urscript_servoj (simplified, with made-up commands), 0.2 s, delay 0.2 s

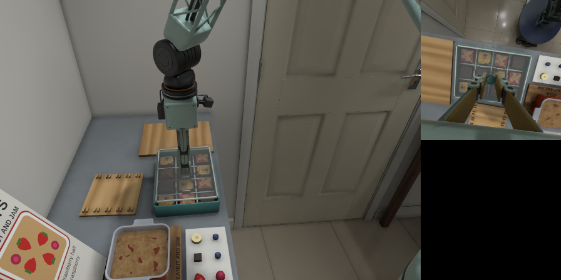R joints 43 39 111 0 30 136, 549 -492 94, 0 0 -100, -2 100 0, 26. Torso joints 171. Camera 534 184 677, -7 -80 -59, -100 9 0
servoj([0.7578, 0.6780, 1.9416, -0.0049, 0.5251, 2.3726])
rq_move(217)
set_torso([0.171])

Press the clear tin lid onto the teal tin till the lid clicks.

servoj([0.7587, 0.6881, 1.9413, -0.0049, 0.5159, 2.3719])
rq_move(254)
